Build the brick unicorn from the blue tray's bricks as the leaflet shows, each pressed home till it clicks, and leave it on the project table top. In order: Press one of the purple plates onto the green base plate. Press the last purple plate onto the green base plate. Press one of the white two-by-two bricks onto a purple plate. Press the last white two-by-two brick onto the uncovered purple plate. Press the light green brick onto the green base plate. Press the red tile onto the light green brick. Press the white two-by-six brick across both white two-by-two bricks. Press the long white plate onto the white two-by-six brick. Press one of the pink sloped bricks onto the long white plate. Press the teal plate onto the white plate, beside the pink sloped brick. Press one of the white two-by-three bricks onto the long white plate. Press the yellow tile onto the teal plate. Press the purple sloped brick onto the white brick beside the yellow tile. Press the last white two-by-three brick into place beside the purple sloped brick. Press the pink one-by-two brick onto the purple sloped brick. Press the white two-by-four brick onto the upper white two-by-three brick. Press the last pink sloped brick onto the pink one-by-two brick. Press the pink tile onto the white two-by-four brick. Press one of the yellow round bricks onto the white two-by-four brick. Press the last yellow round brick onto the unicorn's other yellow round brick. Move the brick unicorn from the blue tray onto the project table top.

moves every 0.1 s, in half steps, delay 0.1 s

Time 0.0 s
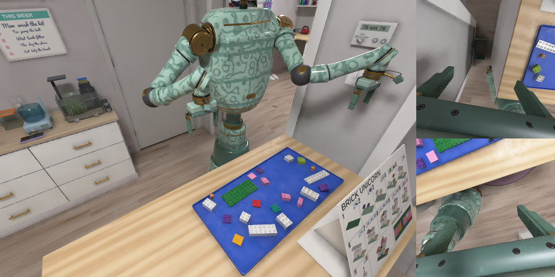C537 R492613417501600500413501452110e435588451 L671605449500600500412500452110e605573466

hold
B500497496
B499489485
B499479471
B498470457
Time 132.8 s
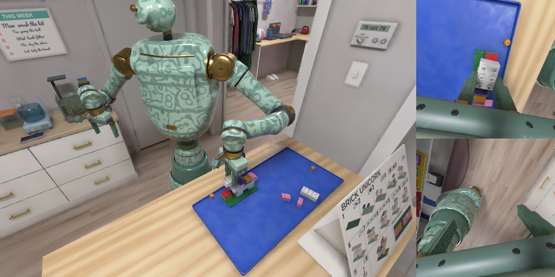C537 R366637448501600502405501532110e350610509 L519641374499600500447500585030e576599416

L513534500
L505522496
hold
L501506498
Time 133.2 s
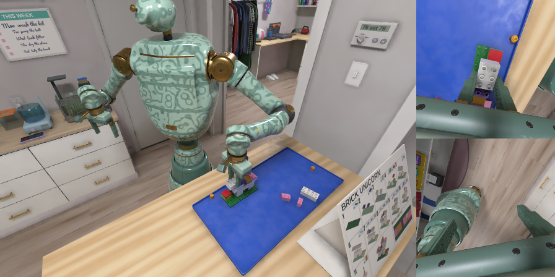C537 R365637448501600502405501532110e350610509 L521647375499600501444499583030e577600420

hold
hold
L506504498
L509506502
L509506502
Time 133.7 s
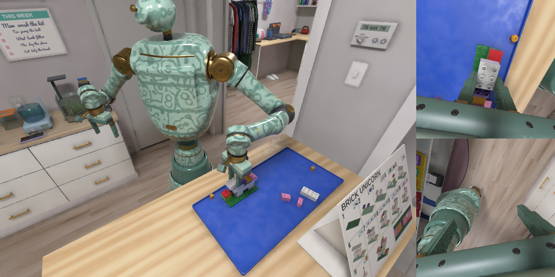C537 R365637448501600502405501532110e350610509 L522647375500600501444499583030e577601420

L506508500
L503510497
L501512498
L501512498
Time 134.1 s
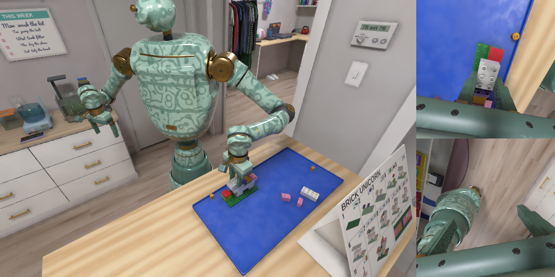C537 R365637448501600502405501532110e350610509 L523648375500600501444499583030e578601422

L503514497
hold
hold
hold
L503506497
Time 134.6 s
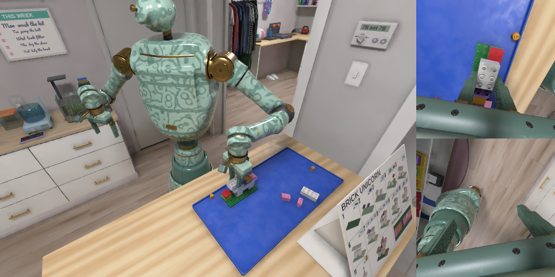C537 R365637448501600502405501532110e350610509 L522648375500600501444499583030e578601422

L503498497
hold
L501500498
hold
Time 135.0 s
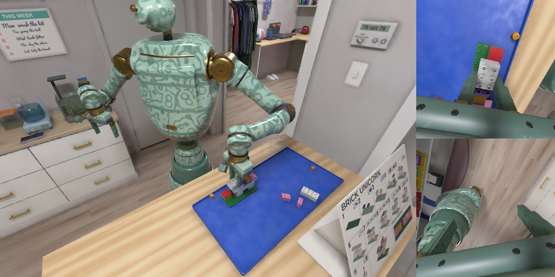C537 R366637448501600502405501532110e350610509 L523647376499600501444499583030e578600422

hold
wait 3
L503506497
L504510499e497504503
L502512499
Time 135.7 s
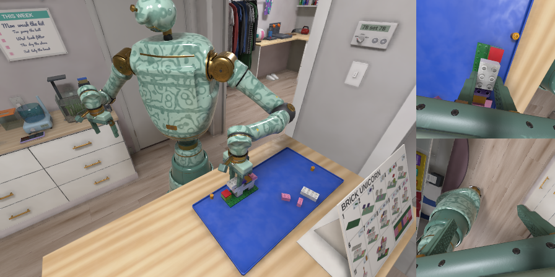C537 R365637448501600502405501532110e350610509 L523647375500600501444499583030e578600421

L501514498
hold
hold
L503514497
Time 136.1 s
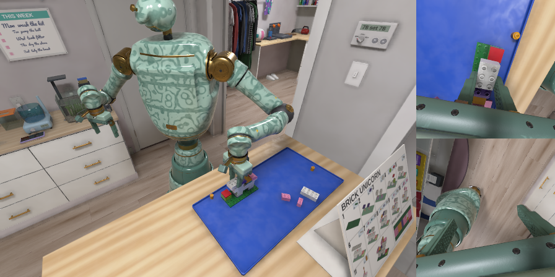C537 R365637448501600502405501532110e350610509 L523649376500600501444499583030e577601422

L504520499
L504518499
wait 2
L503512497
L501508496500500500511
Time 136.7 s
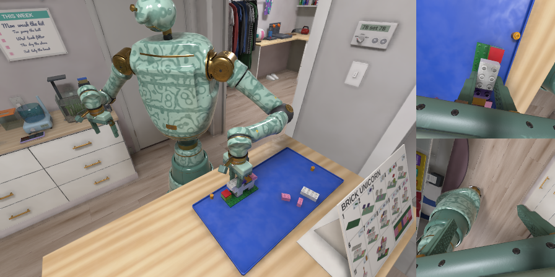C537 R365637448502600502405501532110e350610509 L523649376499600501444499583030e577602423

hold
L503502495
L503486497
L508470498500502500500
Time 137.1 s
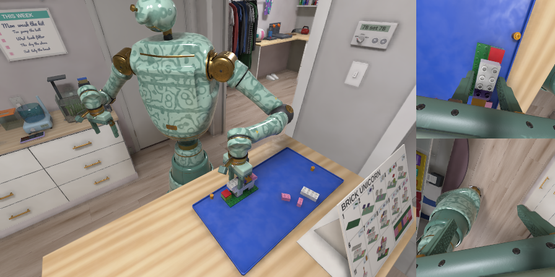C537 R366637448501600502405501532110e350610509 L523650376500600501444499583041e577602423

L535458492500510500500e528456496
L565452487500522500503e539444511
L587460482500534500500e538450528
L597470481502544499500e529470539
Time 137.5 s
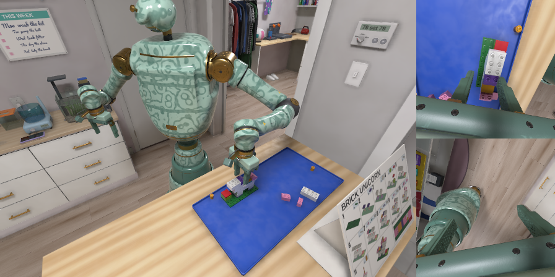C537 R365637448502600502405501532110e350610509 L530640375499600500451500587044e583594423

L602476480502552499500e519488542
L604478477499556498500e512500538
L604478477499556498500e505504530
L606478478501558498500e503506522
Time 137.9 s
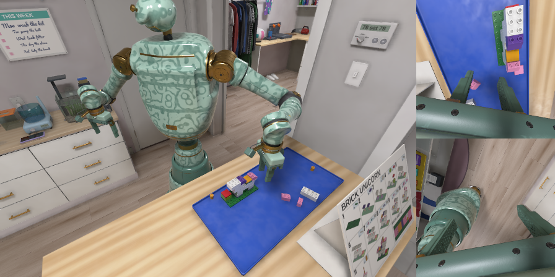C537 R366637448502600502405501532110e350610509 L551633371499600500486499599044e586592432

L608478478501558496500e500504515
L606482477499556498500e505494509
L600494478499552498500e506490507
L592514479499546498500e504494507
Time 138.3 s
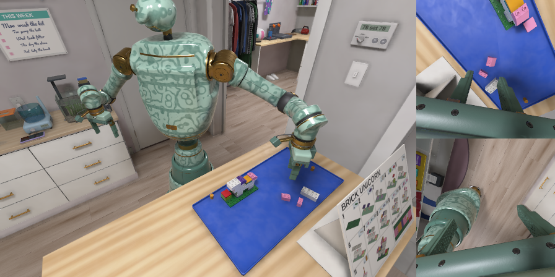C537 R365637448501600502405501532110e350610509 L573628368499600500529500596044e586594434

L562554483499534498500
L533592490499524496500
L515612493501512498500
L507614494e450572513
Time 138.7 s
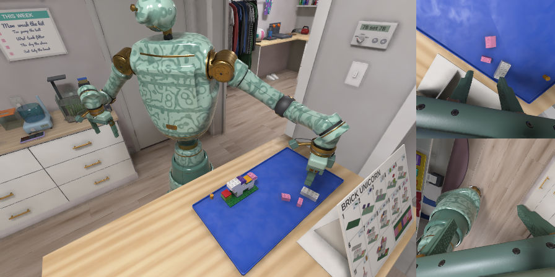C537 R366637448501600502405501532110e350610509 L587637365499600500554500584044e582600433

L505602494499500498500e452560514
L503588495e463544517
L503562495e478526517
L501542496
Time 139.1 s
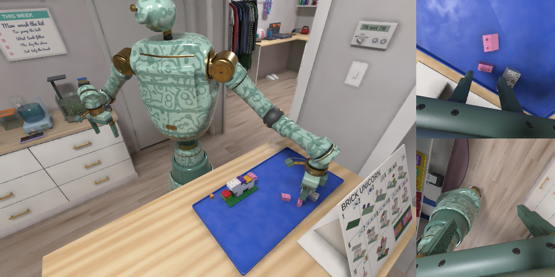C537 R365637448501600502405501532110e350610509 L588657365500600500555500583044e572612432

L500522494
hold
hold
hold
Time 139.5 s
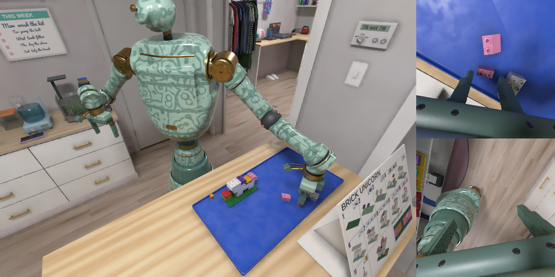C537 R365637448501600502405501532110e350610509 L587662365500600500555500583044e570614432

hold
hold
L503508495
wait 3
L501514496
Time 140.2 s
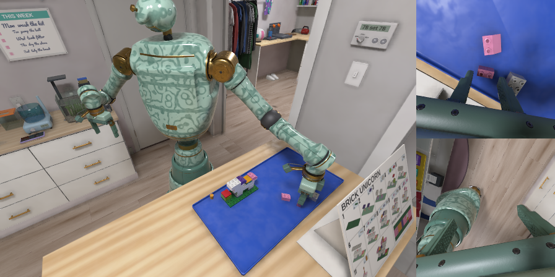C537 R366637448501600502405501532110e350610509 L587662365500600500555500583044e570614432

L501524496
L501532496
L503534495
L503528495
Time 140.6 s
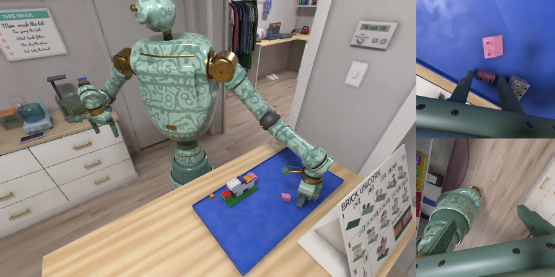C537 R365637448501600502405501532110e350610509 L587666365500600500555500583044e569615432

L503518495
L503512497
hold
hold
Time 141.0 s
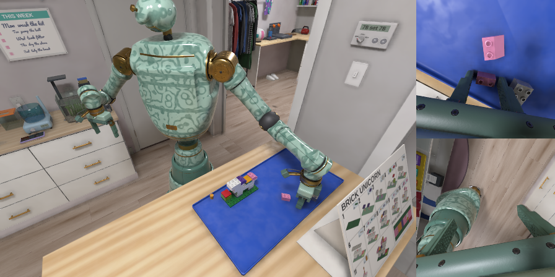C537 R366637448501600502405501532110e350610509 L587669365500600500555500583044e568615432

hold
L503506495500500500460
L503506495500500500460
L503506495500500500469
hold
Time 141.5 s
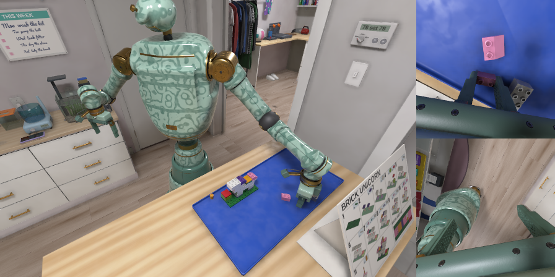C537 R366637448501600502405501532110e350610509 L587669365500600500555500583030e568615432

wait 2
L501490496
L501468496
L503440497e517488516
L503416495
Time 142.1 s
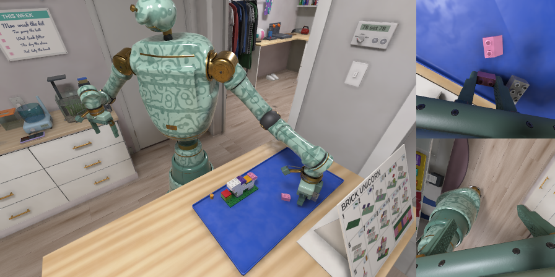C537 R366637448501600502405501532110e350610509 L587663365501600500555500583030e570614433

L501402496
L501398496
L498396494501490502500
L491402497501476502500
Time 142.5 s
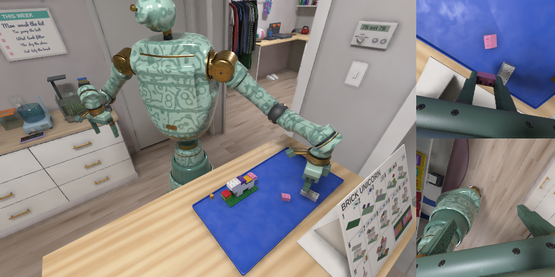C537 R366637448501600502405501532110e350610509 L587641365501600499554500584030e577606433

L461434503501464502500
L430468511501454502500e532450522
L410500514501446504500e521468521
L401520517501440504500e515476514
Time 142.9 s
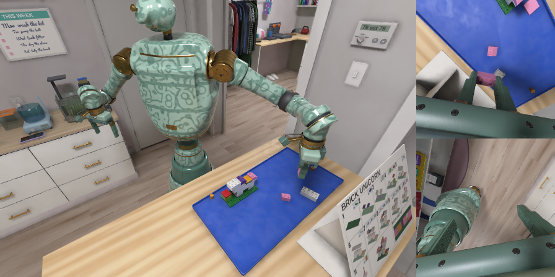C537 R365637448501600502405501532110e350610509 L576628368501600499527500596030e587593435

L398528520501438504500e512476507
L398528520501436502500e511474495
L396528521501438502500e509470481
L395530519499442504500e507464469
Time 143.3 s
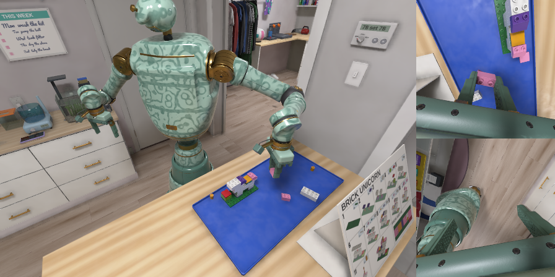C537 R366637448501600502405501532110e350610509 L554633373502600500481500598030e589588434

L397528518499448504500e503462453
L405528518501456504500e493472443
L427530514501470502500e487496456
L450530509499482502500
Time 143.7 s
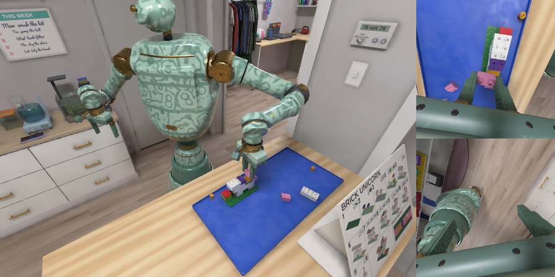C537 R365637448501600502405501532110e350610509 L535637377501600501451500587030e589582425

L474526504
L493518498501498502500
L501510496
hold
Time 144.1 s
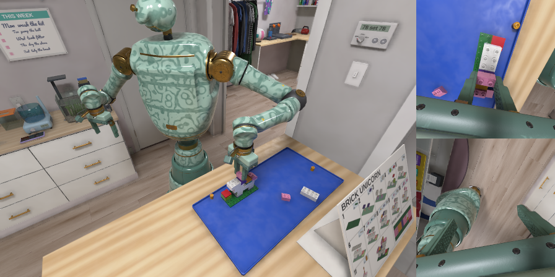C537 R366637448501600502405501532110e350610509 L528642379500600500444500583030e586586422

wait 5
L503502497
hold
hold
hold
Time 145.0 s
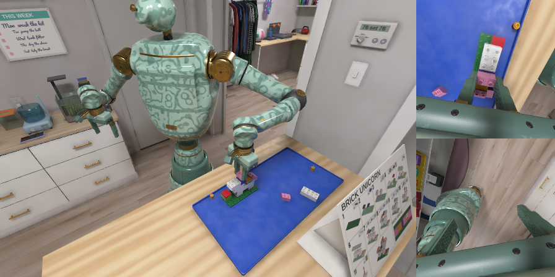C537 R366637448501600502405501532110e350610509 L528642379500600500444500583030e586586422

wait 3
L504506499
L504508501
L502510499500498500500
L501512498
L503512497
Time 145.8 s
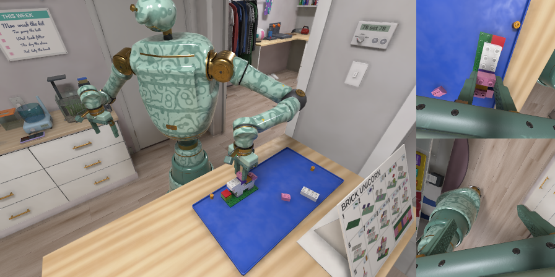C537 R366637448501600502405501532110e350610509 L528643379500600500443500582030e586586422

L503512497
L503514497
L504516499
hold
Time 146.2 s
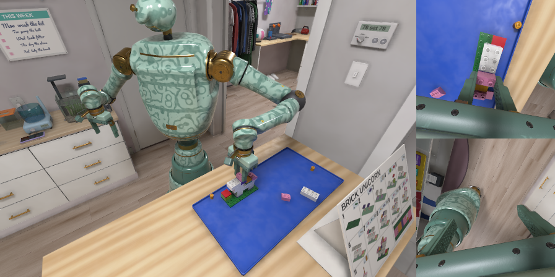C537 R365637448501600502405501532110e350610509 L528644379500600500443500582030e586588423

hold
L503508497
L503506497500500500511
hold
hold
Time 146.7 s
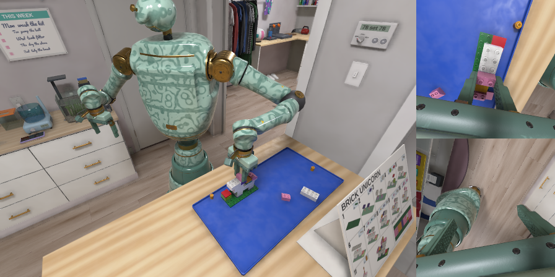C537 R365637448501600502405501532110e350610509 L528645379500600500443500582035e586588423

hold
L501500498
L503486497
L510470497502502499500
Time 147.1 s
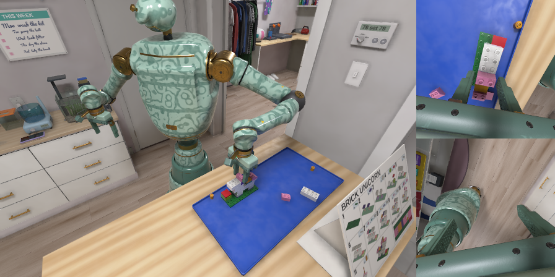C537 R366637448501600502405501532110e350610509 L528645379500600500443500582041e586588423

L536462495502512499500e522444504
L560462492500522500503e526454530
L581468490500532500500e519496557
L599478489500542500500e507532571
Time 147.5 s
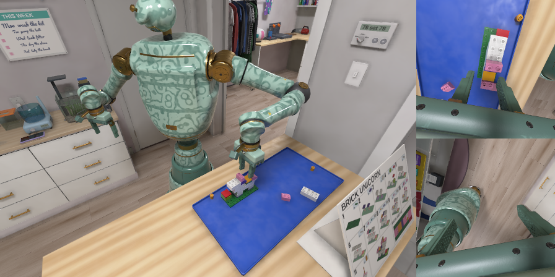C537 R365637448502600502405501532110e350610509 L535637379500600500450500587044e590580426

L611484487502552499500e500540569
L615486486501558498500e496534556
L617488488501562498500e492530544
L617488488501564498500
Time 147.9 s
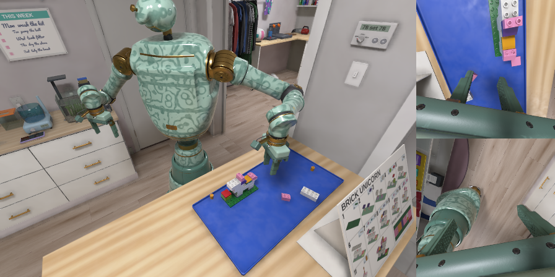C537 R365637448502600502405501532110e350610509 L557631377499600500485500599044e590588439

L617486486499566498500
L615488486499564498500
L615490486501560498500e501500504
L614496484501554498500e506488500
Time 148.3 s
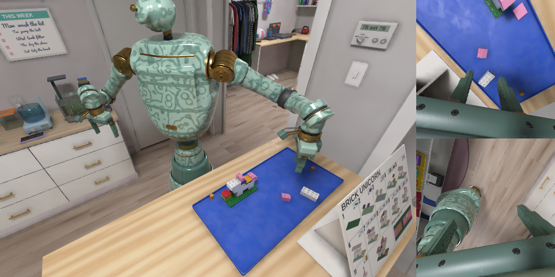C537 R366637448501600502405501532110e350610509 L582627376499600500533500594044e588593442

L594526486499546498500e496508501
L562574490499538496500e472550504
L534610494499524498500
L517620493499510498500
